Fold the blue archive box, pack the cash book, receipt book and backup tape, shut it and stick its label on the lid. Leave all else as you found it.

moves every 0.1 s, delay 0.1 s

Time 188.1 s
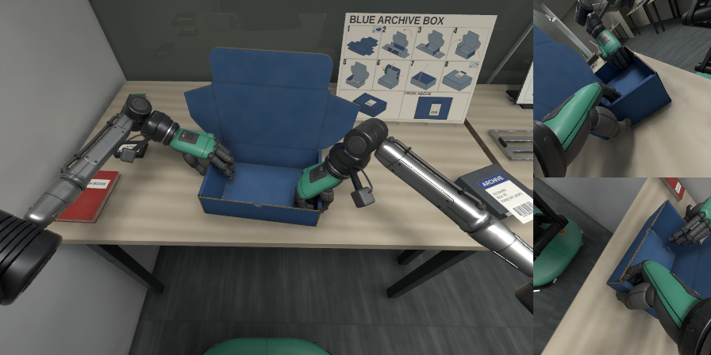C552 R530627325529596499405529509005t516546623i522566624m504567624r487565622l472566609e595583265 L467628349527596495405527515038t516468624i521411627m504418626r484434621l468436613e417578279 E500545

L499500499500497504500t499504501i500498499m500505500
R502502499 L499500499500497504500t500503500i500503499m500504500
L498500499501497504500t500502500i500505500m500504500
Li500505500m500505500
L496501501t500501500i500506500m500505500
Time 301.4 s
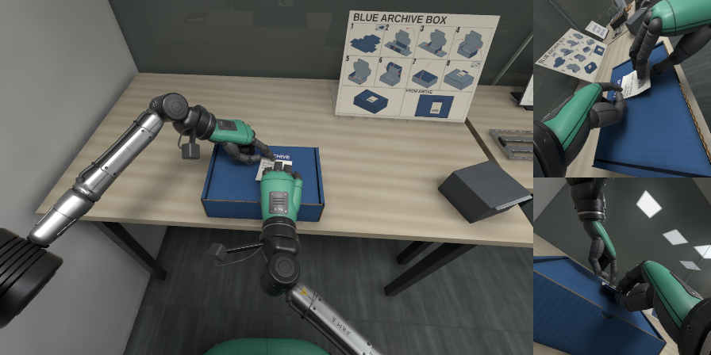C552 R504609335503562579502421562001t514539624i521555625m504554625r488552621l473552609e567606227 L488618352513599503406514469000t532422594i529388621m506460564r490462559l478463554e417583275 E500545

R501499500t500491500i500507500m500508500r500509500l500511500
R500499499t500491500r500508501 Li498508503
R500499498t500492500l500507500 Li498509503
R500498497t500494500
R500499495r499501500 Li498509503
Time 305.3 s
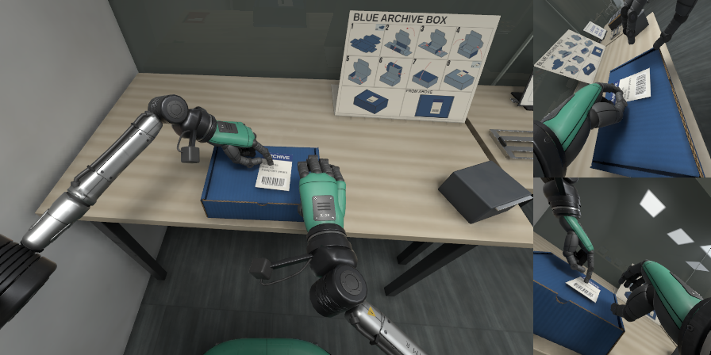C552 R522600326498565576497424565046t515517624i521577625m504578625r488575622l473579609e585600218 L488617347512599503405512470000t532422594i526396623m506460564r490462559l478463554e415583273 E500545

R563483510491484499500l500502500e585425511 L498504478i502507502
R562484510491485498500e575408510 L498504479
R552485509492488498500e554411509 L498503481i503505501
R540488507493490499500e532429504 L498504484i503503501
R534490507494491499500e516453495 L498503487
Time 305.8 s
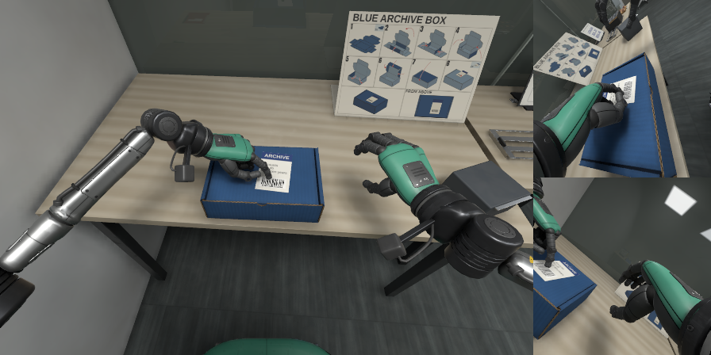C552 R549593330481576563477435572051t515514624i521579625m504580625r487580622l473582609e622563223 L487617338511599503405512470000t532422594i528398624m506460564r490462559l478463554e409585267 E500545

R528492506496493499500e507473490 L498501487i502501500
R518495504 L499495486i501501500
L496485488500501501500i501500500
L489471494i500495498
R500499500 L479460500i500493498
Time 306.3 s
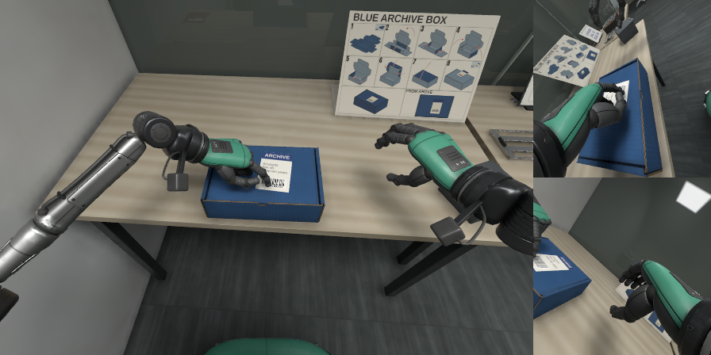C552 R559591331477579557471438573051t515514624i521579625m504580625r487580622l473582609e627550220 L486613332511599503405511470000t532422594i530397624m506460564r490462559l478463554e406585263 E500545

R500499500500500500500 L467456504i499494498
L458456505
L454456505
L460463504
L477479503
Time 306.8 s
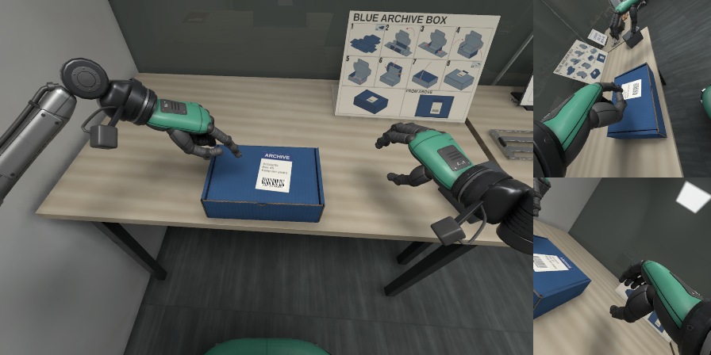C552 R559590331477579557471438573051t515514624i521579625m504580625r487580622l473582609e627550220 L468591334511599503405511471000t532422594i529390622m506460564r490462559l478463554e397576264 E500545

L493493501
hold
hold
hold
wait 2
R500499499 L500501500
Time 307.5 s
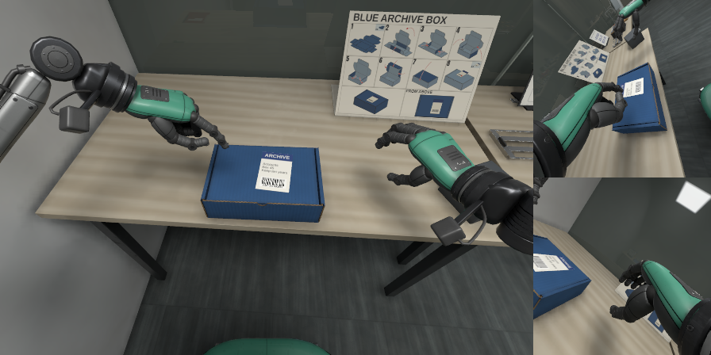C552 R559590331477579557471438573051t515514624i521579625m504580625r487580622l473582609e627550220 L464588335511599502405511471000t532422594i529390622m506460564r490462559l478463554e395573264 E500545

hold
hold
R500500499
hold
hold
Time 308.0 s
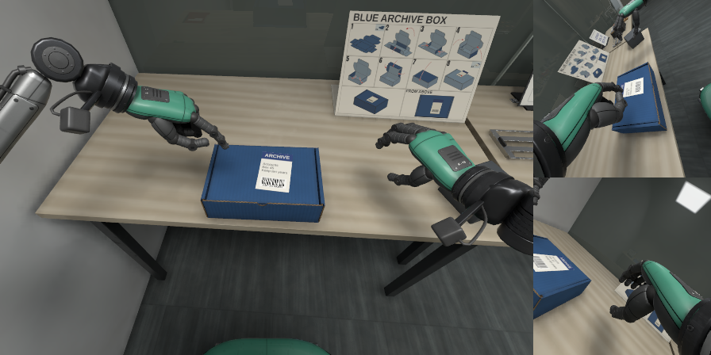C552 R559590331477579557471438573051t515514624i521579625m504580625r487580622l473582609e627550220 L464588335511599502405511471000t532422594i529390622m506460564r490462559l478463554e395573264 E500545

hold
hold
hold
hold
hold
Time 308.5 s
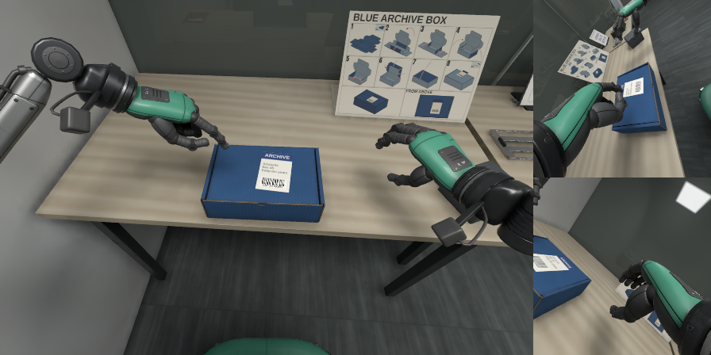C552 R559590331477579557471438573051t515514624i521579625m504580625r487580622l473582609e627550220 L464588335511599502405511471000t532422594i529390622m506460564r490462559l478463554e395573264 E500545

hold
hold
hold
hold
hold
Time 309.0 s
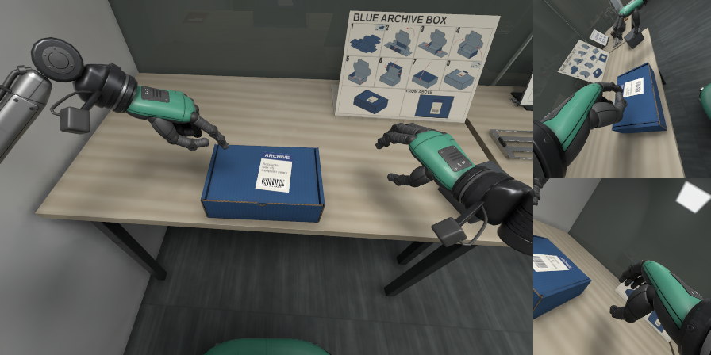C552 R559590331477579557471438573051t515514624i521579625m504580625r487580622l473582609e627550220 L464588335511599502405511471000t532422594i529390622m506460564r490462559l478463554e395573264 E500545

done
